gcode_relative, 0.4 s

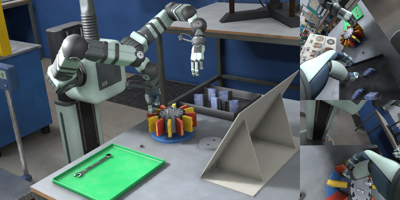R 387 -53 100, 4 -16 -99, -52 84 -16, 12, tips 12 26 105, 18 52 104, 4 51 103, -8 34 56. L 407 255 169, -5 10 -99, -44 89 11, 27, tips 12 -20 105, 20 -59 105, 5 -59 105, -8 -34 55. Base. Camera 1416 -1277 784, -60 71 -37, 79 61 -9

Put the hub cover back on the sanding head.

T1 G91 G1 X29.2 Y-20.0 Z62.8 A2.8 B0.2 C-29.6 S20.6
T1 M100 (thumb) 0.1 -2.2 0.5
T1 M100 (index) 1.5 2.1 1.0
T1 M100 (middle) 0.5 2.3 1.5
T2 G91 G1 X-0.6 Y-0.3 Z0.3
